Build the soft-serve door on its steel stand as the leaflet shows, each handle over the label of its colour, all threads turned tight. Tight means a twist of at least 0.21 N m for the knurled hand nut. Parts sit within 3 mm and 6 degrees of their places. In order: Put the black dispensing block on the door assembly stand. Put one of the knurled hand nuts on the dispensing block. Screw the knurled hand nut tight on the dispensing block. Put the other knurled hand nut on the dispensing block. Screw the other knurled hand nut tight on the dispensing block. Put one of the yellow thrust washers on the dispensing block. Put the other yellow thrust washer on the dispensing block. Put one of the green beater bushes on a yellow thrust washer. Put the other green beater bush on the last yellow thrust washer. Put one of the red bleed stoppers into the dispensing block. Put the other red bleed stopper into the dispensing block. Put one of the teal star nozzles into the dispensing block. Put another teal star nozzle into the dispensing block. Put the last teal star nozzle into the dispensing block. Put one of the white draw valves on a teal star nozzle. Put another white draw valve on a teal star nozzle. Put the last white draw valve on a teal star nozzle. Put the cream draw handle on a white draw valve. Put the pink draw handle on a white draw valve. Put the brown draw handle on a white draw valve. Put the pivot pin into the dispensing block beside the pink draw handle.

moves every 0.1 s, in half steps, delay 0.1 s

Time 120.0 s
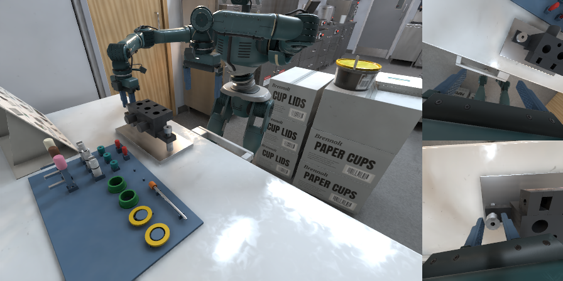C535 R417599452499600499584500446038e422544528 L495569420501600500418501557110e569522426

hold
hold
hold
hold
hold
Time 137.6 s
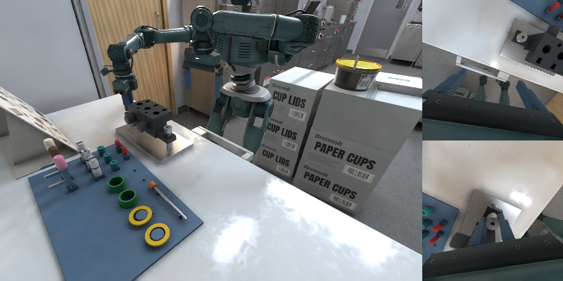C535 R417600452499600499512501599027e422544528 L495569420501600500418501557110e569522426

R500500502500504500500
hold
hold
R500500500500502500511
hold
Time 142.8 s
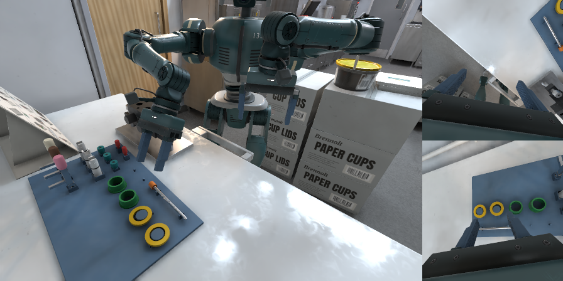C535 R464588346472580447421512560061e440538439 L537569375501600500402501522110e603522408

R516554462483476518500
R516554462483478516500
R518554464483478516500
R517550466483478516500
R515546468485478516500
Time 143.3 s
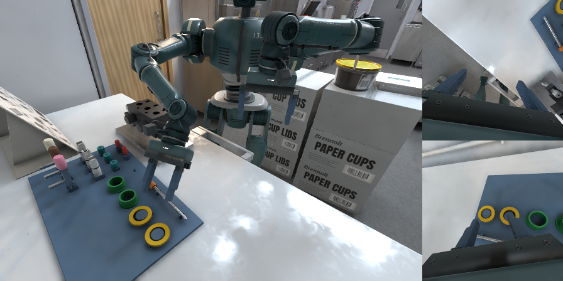C535 R469603335473567430409506540061e446548436 L537569375501600500402501522110e603522408

R512536476488484512500
R508522485493490507500
R503510494
R500502498
hold
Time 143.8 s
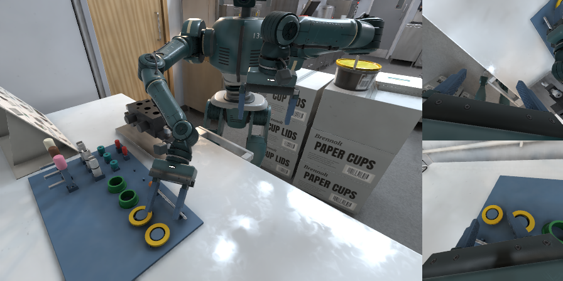C535 R471611330477558422404500528061e450554435 L537569375501600500402501522110e603522408

hold
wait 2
R498500502
R498500502498500500500
hold
hold
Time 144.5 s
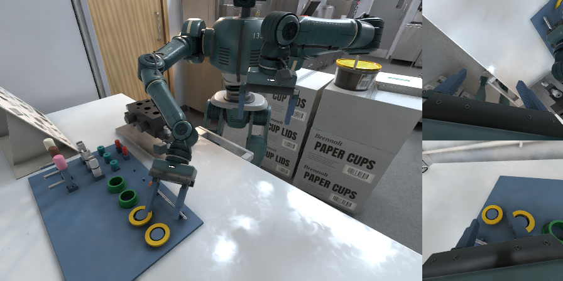C535 R471611330477557421404500528061e450555435 L537569375501600500402501522110e603522408

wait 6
R498508486
R496518471
R497524465
R493522467
R494518475
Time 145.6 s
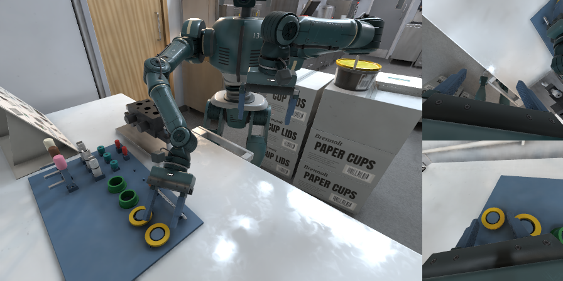C535 R470614325477557421404500528061e456558433 L537569374501600500402501522110e603522408

R496510485
R499504494
R498500498
hold
R500500500500500500460
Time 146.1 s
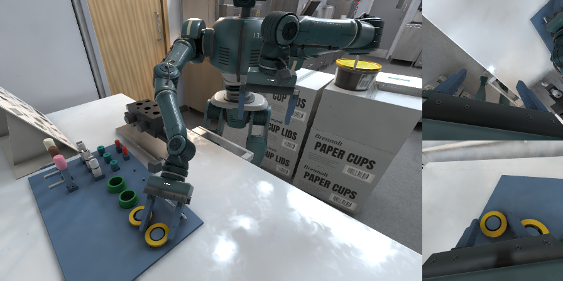C535 R469617321477557421404500528061e462561432 L537569375501600500402501522110e603522408

R500500500500500500460
R500500500500500500460
R500500500500500500490
R500500500500500500490
R500500500500500500490
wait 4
R500476500502500498500
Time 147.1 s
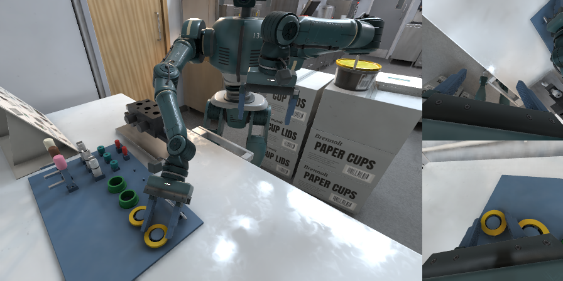C535 R469617321477557421404500528052e462561432 L537569375501600500402501522110e603522408

R500450500505500495500
R496444510512498486500
R493452521520496479500
R486466538522496473500e439462517
R479484553523496471500e430470523
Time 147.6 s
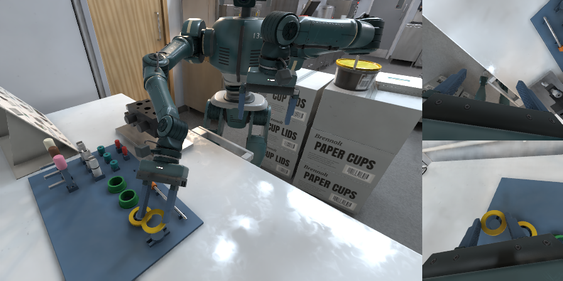C535 R468605324486568428404509527052e454554433 L537569375501600500402501522110e603522408

R473494567524496473500e424484535
R470500572524496473500e424492543
R470502574525496471500
R470502574525496471500
R470502576524496473500
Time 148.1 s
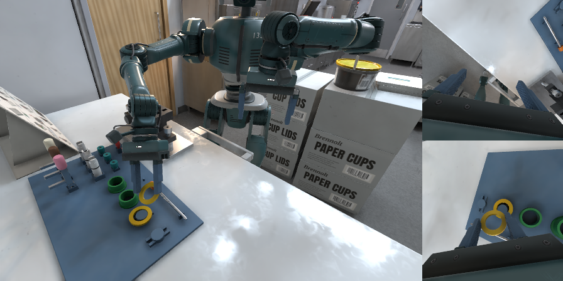C535 R461604343509583445408528527052e434549443 L537569375501600500402501522110e603522408

R470500576524496473500
R470500576525496471500
R470500576525496471500
R470500576525496471500
R470498576525496471500
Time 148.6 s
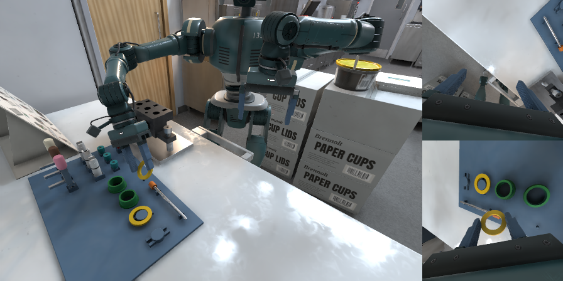C535 R453603364533587465416545532052e420550456 L537569375501600500402501522110e603522408

R470498576525496471500
R469498578524496473500
R468498576524496473500
R468498576525496471500
R468496576525496471500
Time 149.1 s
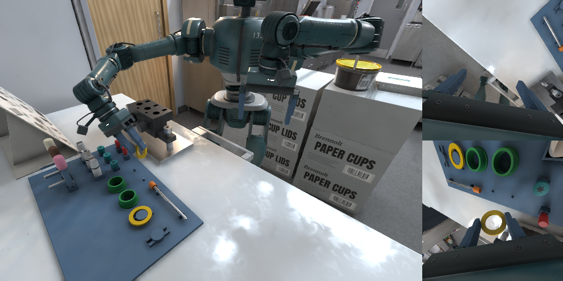C535 R444602385557581485428557540052e412553467 L537569375501600500402501522110e603522408

R470494574524496473500
R470492572524496473500
R473494567522496477500
R478496551515496482500
R485496532510498487500
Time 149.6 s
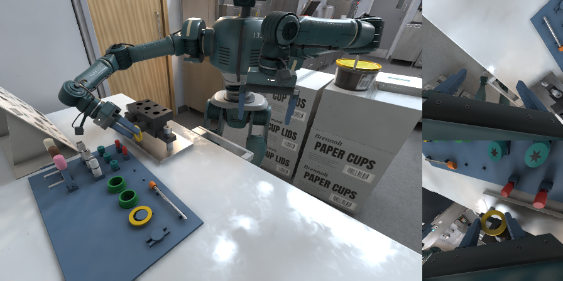C535 R436600404575566503441564550052e408555476 L537569375501600500402501522110e603522408

R494500515
R499500504502500498500
R500500500
hold
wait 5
R507500509500498500500
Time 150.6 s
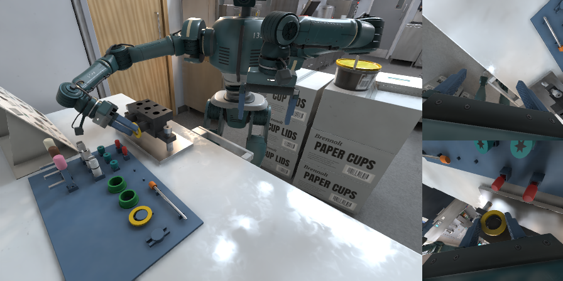C535 R435600407578563506444564552052e408556477 L537569375501600500402501522110e603522408

R516498517
R517498521
R517498521
R523500524
R525500524
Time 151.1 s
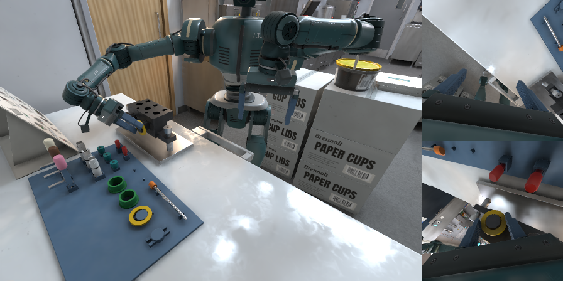C535 R439600411577563507443564552052e406555482 L537569375501600500402501522110e603522408

R517500521
R512500514
R507500505
hold
hold
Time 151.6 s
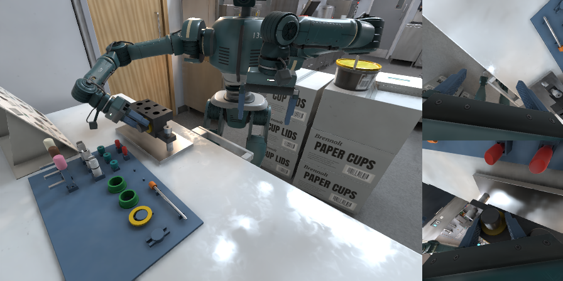C535 R442600415577563506443564552052e404555487 L537569374501600500402501522110e603522408

R504500503500498500513
hold
R504500503
hold
hold
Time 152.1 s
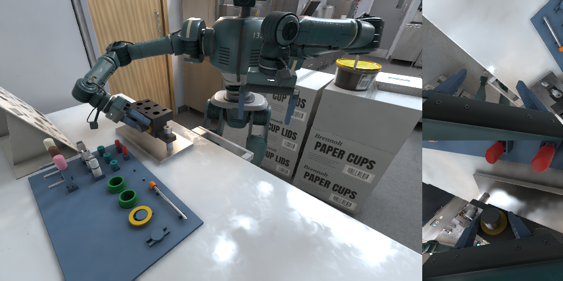C535 R443600416577563506443564551065e404555487 L537569374501600500402501522110e603522408

hold
R482484501
R462468498
R451460490500502502500
R456466483497502508500
R481486467491506517500
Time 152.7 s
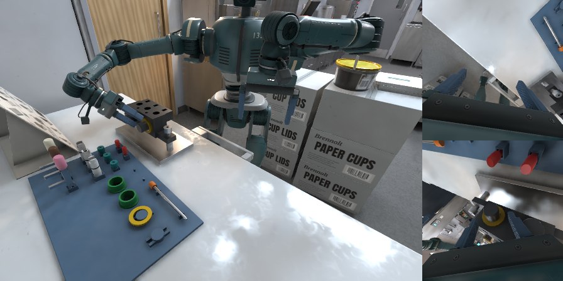C535 R436594415577564506443564552065e404553486 L537569375501600500402501522110e603522408

R510508451488510524500
R521518445487512530500e502484484
R523520445485512530500e502484484
R523518445485512530500e505492483
R523518447485512530500e507498481
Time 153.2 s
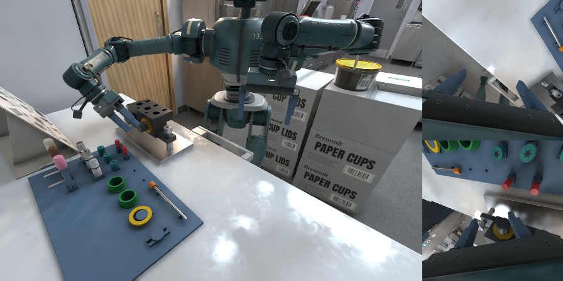C535 R437595402560579492434555551065e405550482 L537569374501600500402501522110e603523408

R523518445485512530500e509498479
R523518447485512530500e510494473
R523518447485514530500
R521516445485514530500
R521514447485512530500
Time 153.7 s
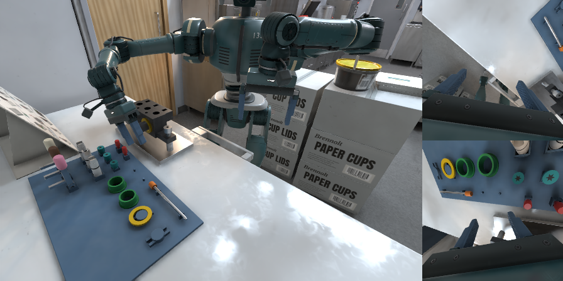C535 R443600387533591475426542553065e408549475 L537569375501600500402501522110e603522408

R523516447485512530500
R521516447485512530500
R521514447485512530500
R521512447485512530500
R523514447485512530500
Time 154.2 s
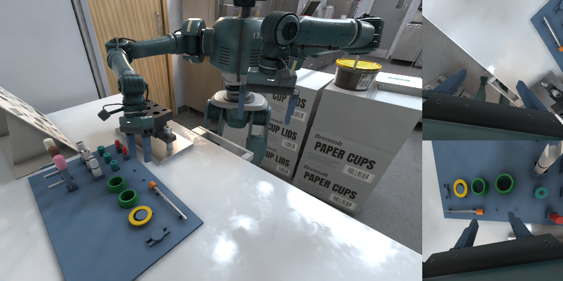C535 R449604372503592460422527557065e415548462 L537569375501600500402501522110e603522408

R520514449485512530500
R520512450485512530500
R520512449485512530500
R520512449485512530497
R520512449485512530500e571508450
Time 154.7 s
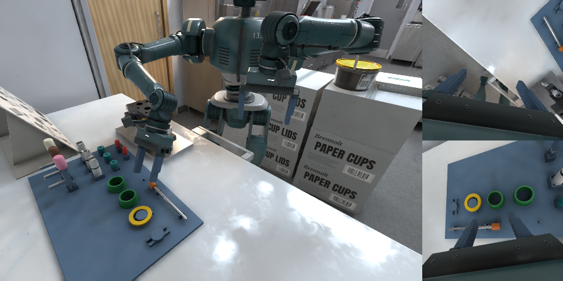C535 R455608357472581449424513563065e429549447 L537569375501600500402501522110e603522408

R522510449485512530500
R522508453485512528500
R519508458488510526500
R513506468491508521500
R510504477494506515500
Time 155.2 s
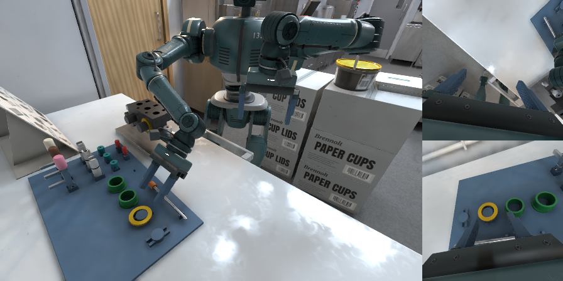C535 R461611344446563444429502570062e451554434 L537569375501600500402501522110e603522408

R506504489
hold
hold
hold
hold
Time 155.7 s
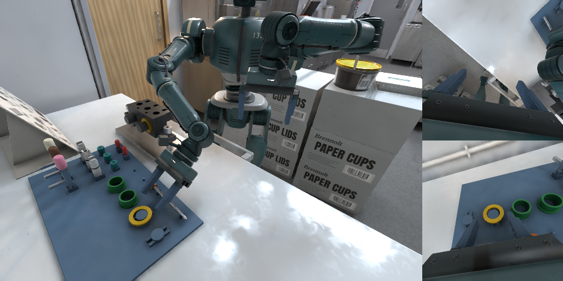C535 R462611341441558444431500572062e457556432 L537569375501600500402501522110e603522408

hold
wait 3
R489508490498500500500
R477518480
R473524478498500500500
R475526478
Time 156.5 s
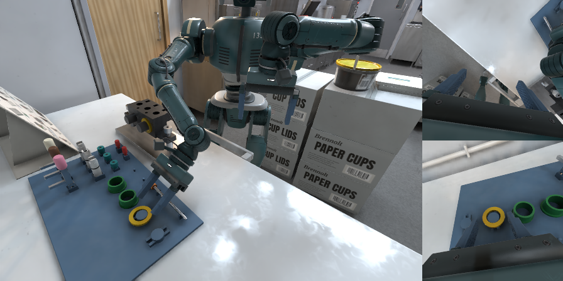C535 R459614338441557443431500572062e458557432 L537569375501600500402501522110e603522408

R481520481
R488512488
hold
R500502498
R500500500500500500460
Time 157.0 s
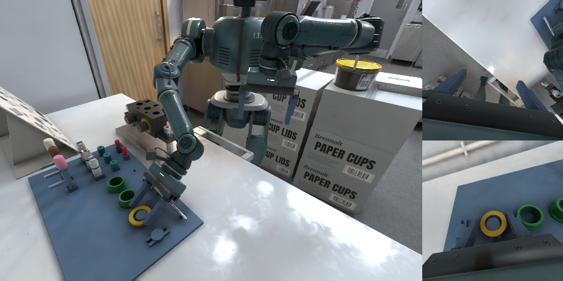C535 R455617335441557443431501572062e463561432 L537569375501600500402501522110e603522408

R500500500500500500460
R498500500500500500460
R498500500500500500490
R498500500500500500490
R498500500500500500490
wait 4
R495478505502500498500
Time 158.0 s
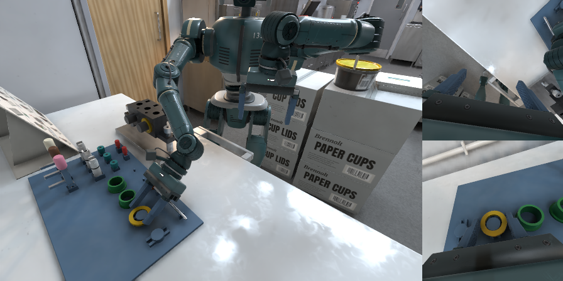C535 R455617334441557443431501572057e462561432 L537569375501600500402501522110e603522408

R492460515505498495500
R484464536509496483500
R477480555514492474500
R472486562519490471500
R473488567519490469500
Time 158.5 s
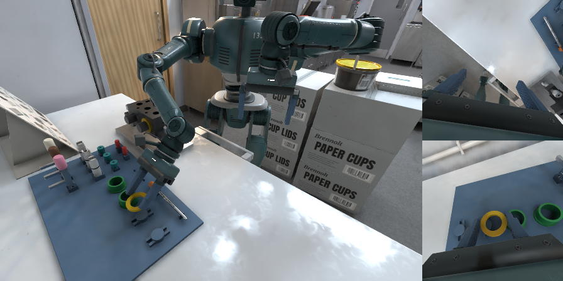C535 R452610342450567445429504570057e446553436 L537569375501600500402501522110e603522408

R475488567519490469500
R475488567519490469500
R476484565519490469500
R476484565519490469500e442480558
R475484567517490468500e449486557
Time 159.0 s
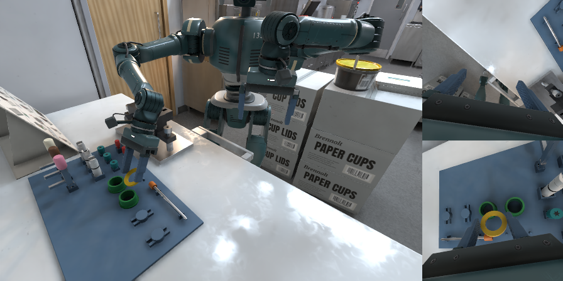C535 R444607360478586455425514564057e424549452 L537569375501600500402501522110e603522408

R475484567517490470500
R473484567519490471500
R473484567519490469500
R475484567519490469500
R475482567519490469500
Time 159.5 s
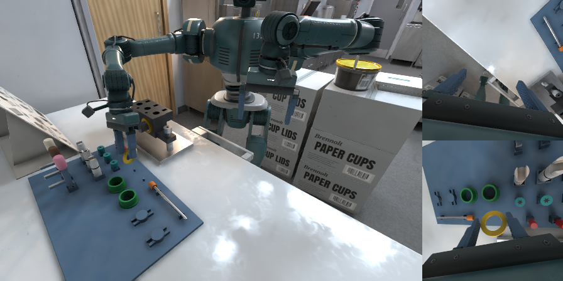C535 R437602379507595469424525560057e411546468 L537569375501600500402501522110e603522408

R473482567519490469500
R473482569519490471500
R476482565519490471500
R477480559517492472500
R481484546511494480500
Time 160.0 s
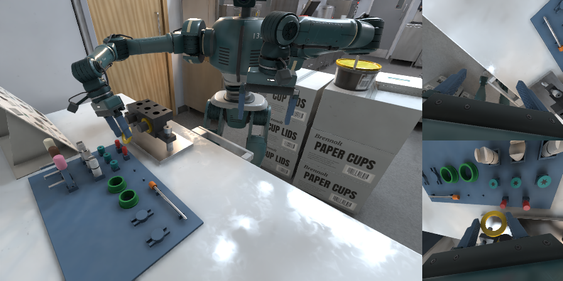C535 R430597397537592488427537558057e406547479 L537569375501600500402501522110e603522408

R489492531508496487500
R496496514
R499498504502498498500
hold
hold
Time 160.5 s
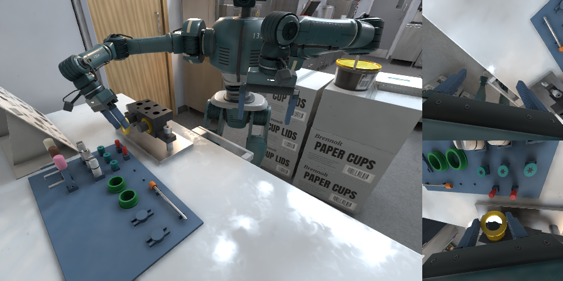C535 R427594405547588495430541558057e405547482 L537569375501600500402501522110e603522408

hold
R500490498e500486500 L500490500e500490500
R500474498e500470500 L500472500e500472500
R500460500e500460500 L500458500e500460500
R500454502e500456502 L500454500e500456500
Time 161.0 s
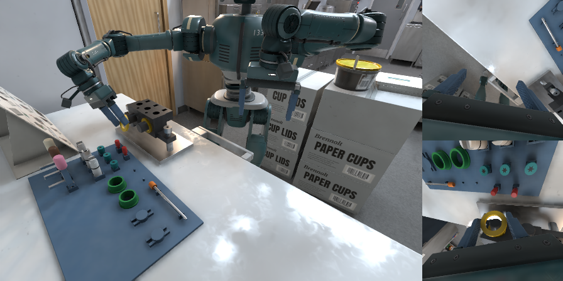C535 R427590404547588495430541558057e405544482 L537565374501600500402501522110e603519408

R500456500e500456502 L500458500e500456500
R500466500e500462500 L500466500e500462500
R500484500e500478500 L500482500e502478500
Le502494500
hold
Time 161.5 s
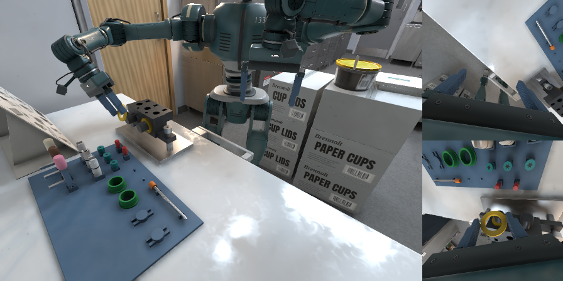C535 R427581404547588495429541558057e405534482 L537556375501600500402501522110e603509408

hold
hold
R494514515503498492500
R487532532508496487500 L500500500
R481546546511494480500
R477554555514492476500
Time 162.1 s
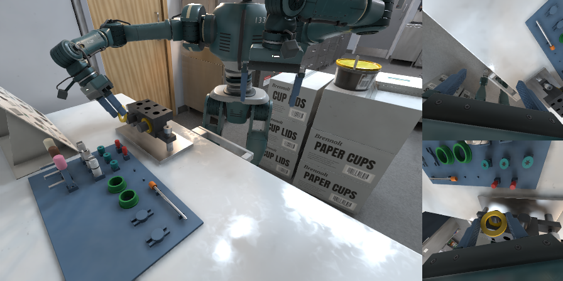C535 R426585408552586499431543558057e405535483 L537556374501600500402501522110e603509408

R477556555514492476500
R480550550514492478500
R486538538511494483500
R492522523506496491500
R496510512
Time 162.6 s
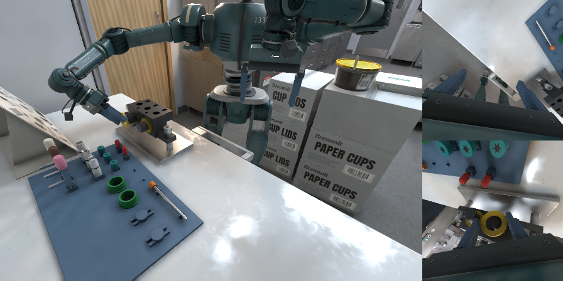C535 R420599421568572512436550559057e405542484 L537556374501600500402501522110e603509408

R499504504502500500500
hold
hold
hold
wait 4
R505500505
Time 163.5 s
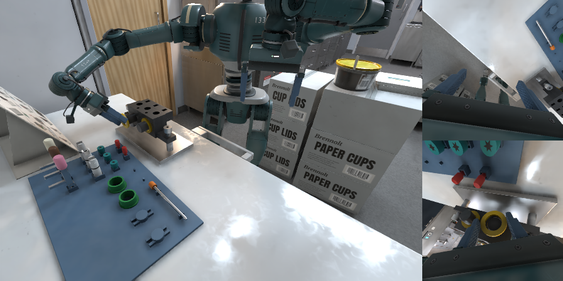C535 R420600422569571514437550559057e405543484 L537556374501600500402501522110e603509408

R510502512498500500500
R515502519
R519500521
R521498522
R521498522
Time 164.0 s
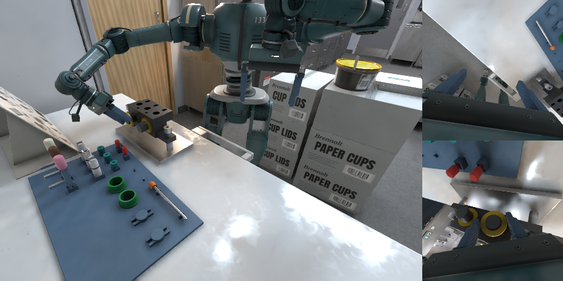C535 R423600426569571513437550559057e404542489 L537556375501600500402501522110e603509408

R515500519
R510500512
R505500505
hold
hold
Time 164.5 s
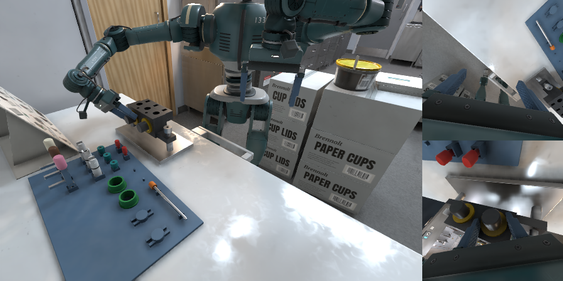C535 R427600430569571513437550559057e403541494 L537556374501600500402501522110e603509408

R502500502500498500510
R502500502500498500508
hold
hold
hold
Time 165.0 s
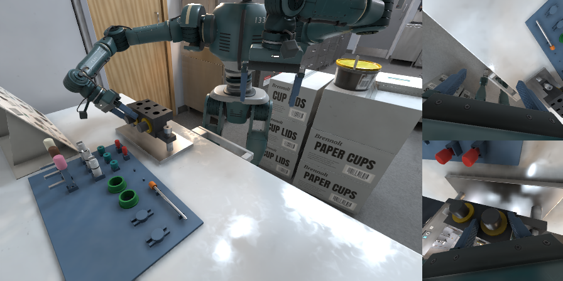C535 R427600430569571513436550558065e403541494 L537556374501600500402501522110e603509408

hold
R486484498
R469466493
R459456492
R459452492
R471444493
